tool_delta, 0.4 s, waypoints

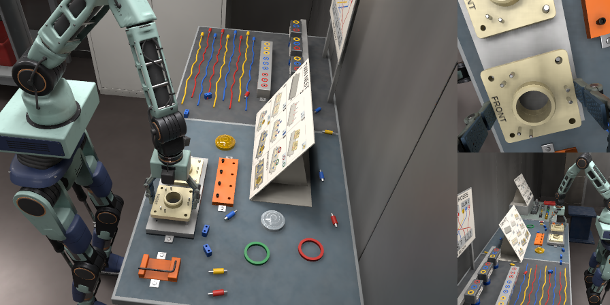R -116 933 747, -1 100 0, 99 1 -10, 109. Base. Camera 1001, 3 70 71, 100 -4 0

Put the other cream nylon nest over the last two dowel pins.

R499502500500500500484 B500500500
